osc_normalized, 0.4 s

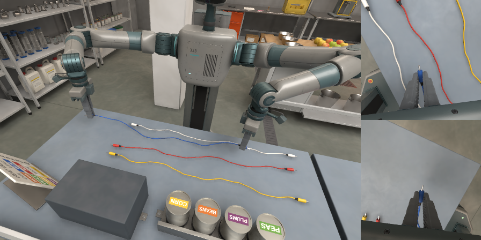R 515 -471 79, 1 0 -100, -97 -25 -1, 10. L 504 256 69, 0 0 -100, 97 -26 0, 10. Base. Camera 1096 87 649, -75 -15 -64, -23 97 5

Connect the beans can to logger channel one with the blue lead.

[0.262, 0.484, 0.049, -0.004, -0.009, 0.433, 1.00, 0.270, -0.158, 0.095, 0.003, 0.001, -0.423, 0.99, 0.000, 0.000, 0.000]
